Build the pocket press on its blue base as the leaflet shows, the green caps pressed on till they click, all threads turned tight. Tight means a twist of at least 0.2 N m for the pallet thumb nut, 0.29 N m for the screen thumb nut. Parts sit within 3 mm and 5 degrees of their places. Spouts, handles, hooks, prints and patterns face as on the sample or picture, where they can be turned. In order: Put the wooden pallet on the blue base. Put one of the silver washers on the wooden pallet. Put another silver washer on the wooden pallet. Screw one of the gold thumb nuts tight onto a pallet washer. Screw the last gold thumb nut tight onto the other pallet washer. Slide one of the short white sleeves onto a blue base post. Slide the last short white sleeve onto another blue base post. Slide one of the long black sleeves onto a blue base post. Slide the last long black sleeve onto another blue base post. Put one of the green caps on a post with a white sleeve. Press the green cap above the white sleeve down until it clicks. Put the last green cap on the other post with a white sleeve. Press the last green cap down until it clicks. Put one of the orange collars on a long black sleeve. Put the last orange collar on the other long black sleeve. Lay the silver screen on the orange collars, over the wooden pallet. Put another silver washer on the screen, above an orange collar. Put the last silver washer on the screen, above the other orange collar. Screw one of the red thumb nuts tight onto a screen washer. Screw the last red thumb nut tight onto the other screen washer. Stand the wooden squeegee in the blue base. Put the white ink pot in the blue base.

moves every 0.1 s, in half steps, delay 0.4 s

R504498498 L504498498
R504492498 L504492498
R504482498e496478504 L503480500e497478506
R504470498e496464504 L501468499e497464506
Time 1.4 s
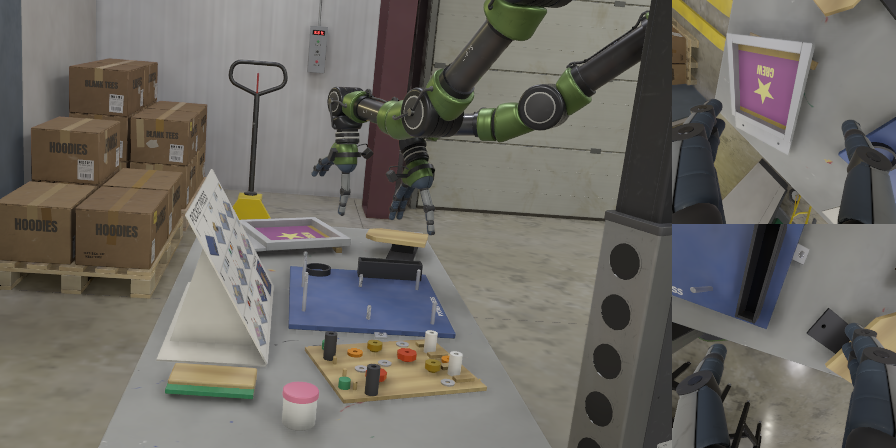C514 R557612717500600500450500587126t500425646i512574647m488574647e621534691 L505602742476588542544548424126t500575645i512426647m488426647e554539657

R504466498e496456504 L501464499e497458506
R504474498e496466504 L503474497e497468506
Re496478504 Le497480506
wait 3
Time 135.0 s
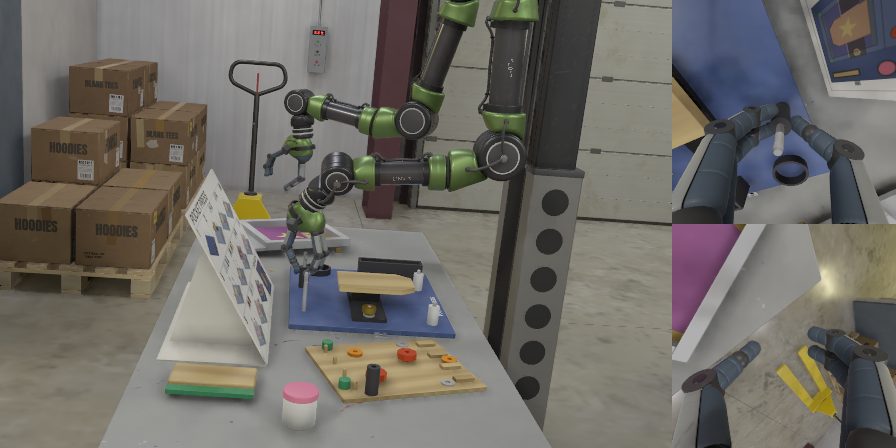C514 R468611815453586519420449532052t500465645i512534646m488534647e560556779 L492632670502600498411503546014t500515645i512485647m488484646e592559661

L504432496
L507428484
L513438457i500498500
L520452427
L530468396
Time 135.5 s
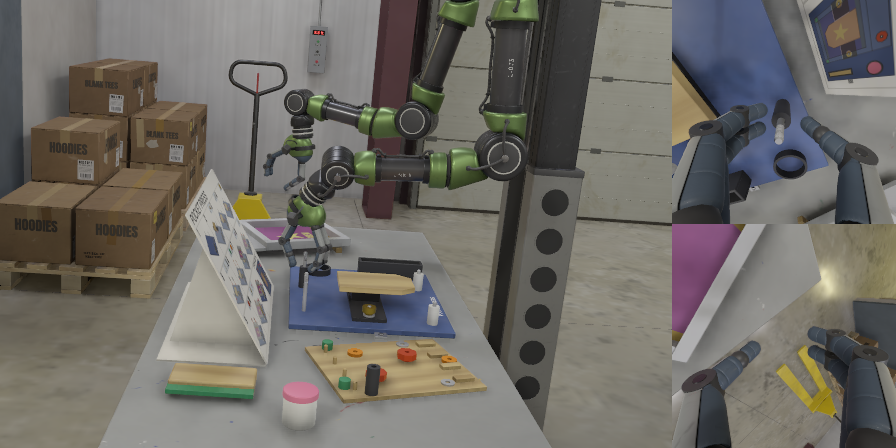C514 R468611815453586519420449532052t500465645i512534646m488534647e560556779 L492628670502600498411503546042t500530645i512471646m488470646e593558661

L535480373
L541488362
L539490358
L541492356500502500500
L541494356
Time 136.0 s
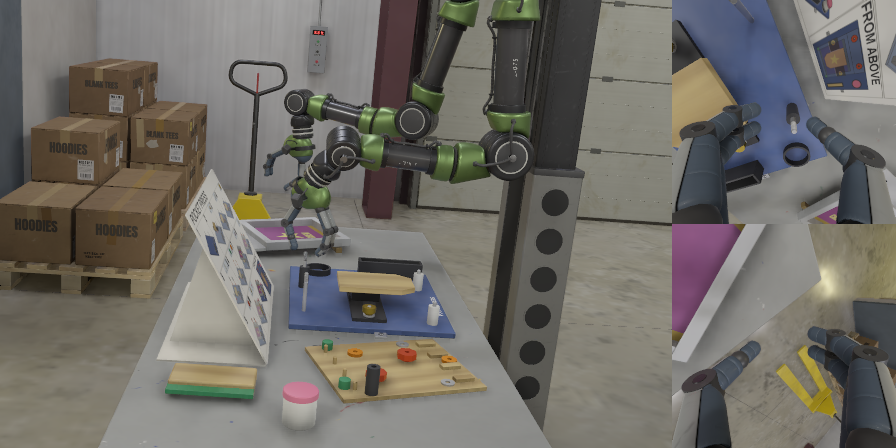C514 R468611815453586519420449532052t500465645i512534646m488534647e560556779 L495617661502600498411503546050t500534645i512467646m488467646e596558662

L541500356
L541506356500500500500
L541512356
L541516356
L542518358
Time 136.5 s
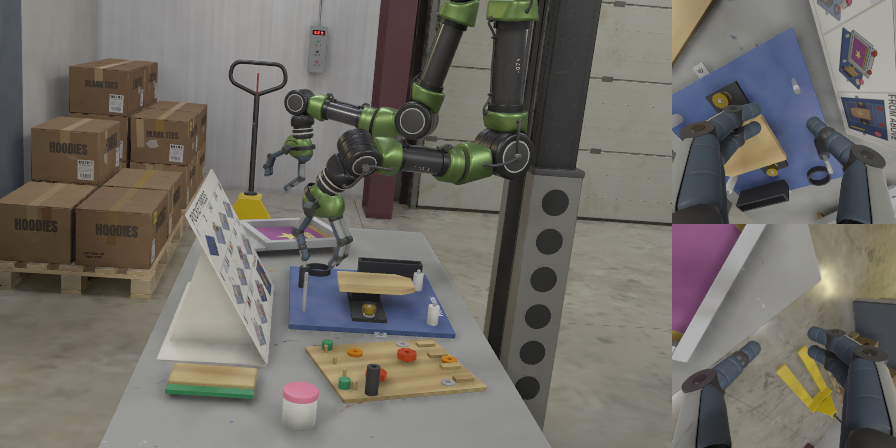C514 R468611815453586519420449532052t500465645i512534646m488534647e560556779 L502615634501600498411502546050t500534645i512467646m488467646e594558666

L542518358500500500500
L542518358
L541518356
L541518356499500501500
L542518358
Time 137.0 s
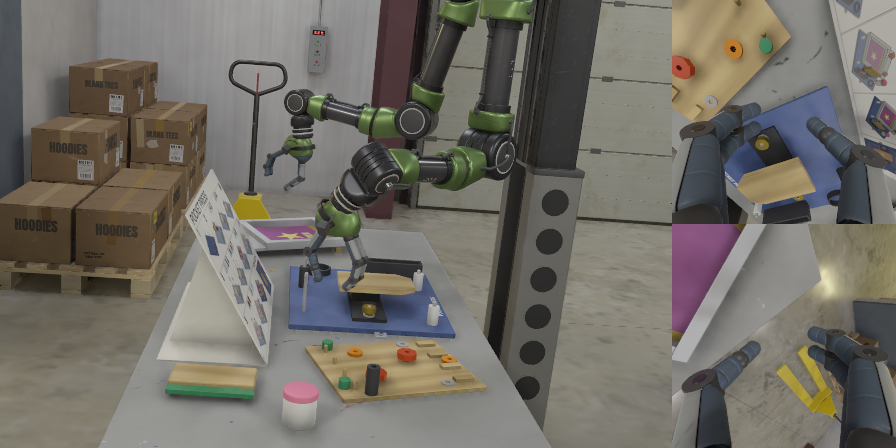C514 R468611815453586519420449532052t500465645i512534646m488534647e560556779 L509617606501600499411501546050t500534645i512467646m488467646e584559661

L542518358
L542516358500500500500
L539516360
L538514368
L533512390500500500500
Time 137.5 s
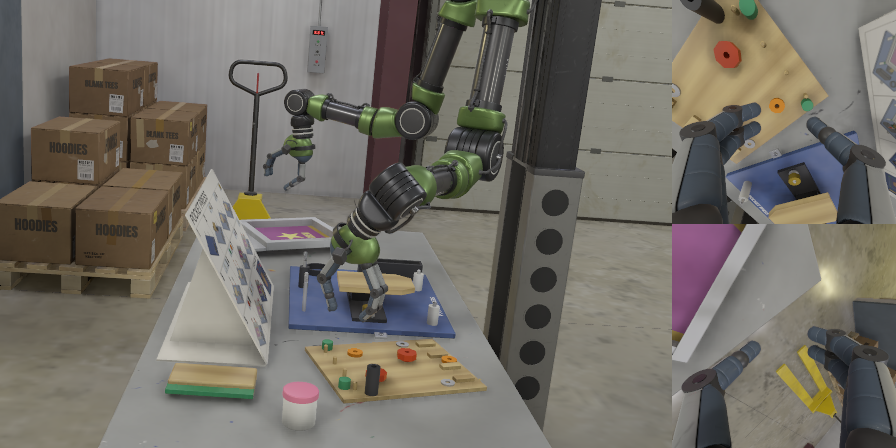C514 R468611815453586519420449532052t500465645i512534646m488534647e560556779 L517621578500600500411501546050t500534645i512467646m488467646e575557645

L526508417
L517504450
L509500476
hold
hold
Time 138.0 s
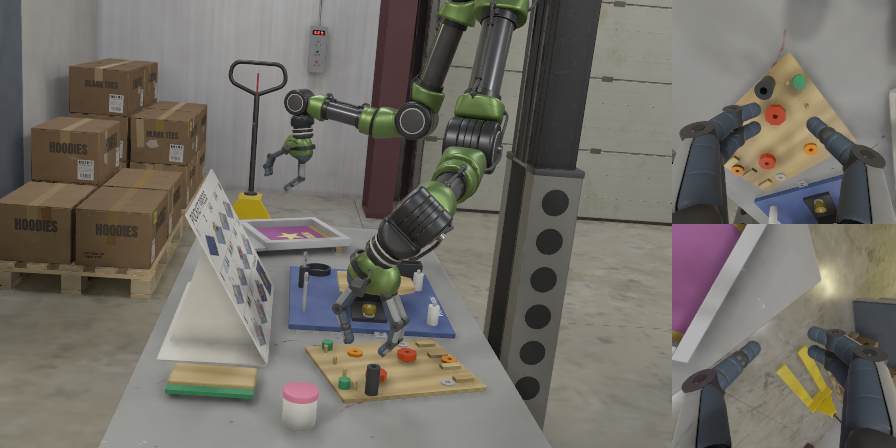C514 R468611815453586519420449532052t500465645i512534646m488534647e560556779 L524625552500600500411500546050t500534645i512467646m488467646e570549622

hold
hold
hold
hold
hold
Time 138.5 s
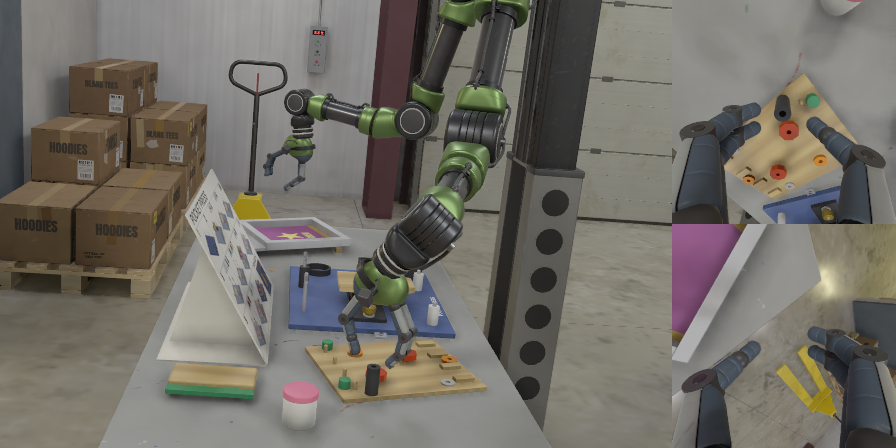C514 R468611815453586519420449532052t500465645i512534646m488534647e560556779 L526626545500600500411500546050t500534645i512467646m488467646e569545615

L502496504
hold
hold
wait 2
L501510501t500495500i500504500m500505500
L503520503
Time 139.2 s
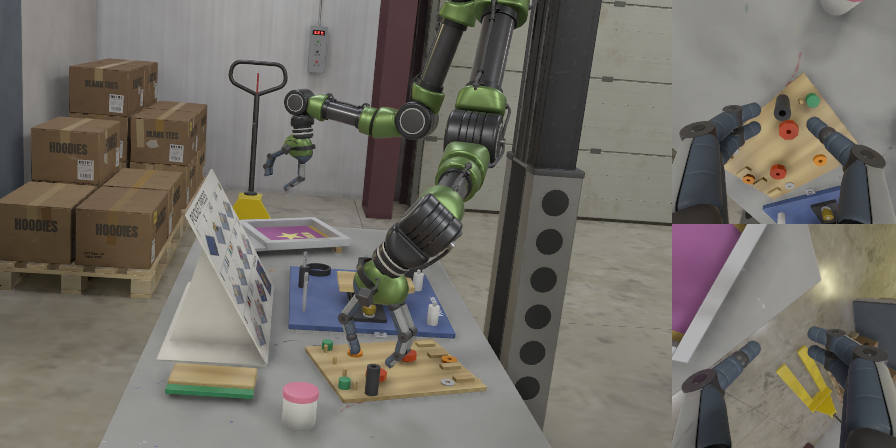C514 R468611815453586519420449532052t500465645i512534646m488534647e560556779 L525626545500600500411500546050t500534645i512467646m488467646e569545615

L503526503t500495500i500504500
L503526503t500495500i500504500m500505500
L501524501t500495500i500504500m500504500
L501522501t500495500i500504500m500504500
L501518501t500495500i500504500m500504500
L501512501t500495500i500504500m500504500
